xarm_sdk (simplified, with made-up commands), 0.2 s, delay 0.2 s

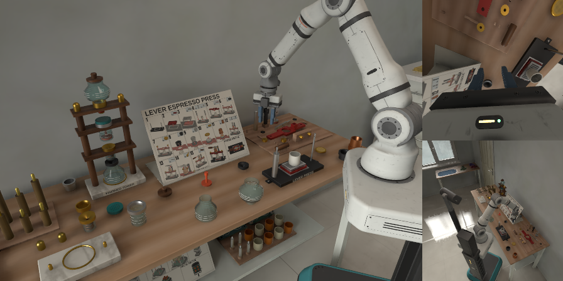R 482 -266 160, 0 1 -100, -99 16 0, 40. Base. Camera 308 952 717, 29 -83 -47, -95 -32 -2
arm.set_servo_cartesian([482.3, -266.1, 160.0, 179.9, 0.5, -99.5])
arm.set_gripper_position(311)
base.move(0.0, 0.0, 0.0)

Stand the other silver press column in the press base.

arm.set_servo_cartesian([522.2, -365.7, 149.6, 179.7, 0.1, -99.0])
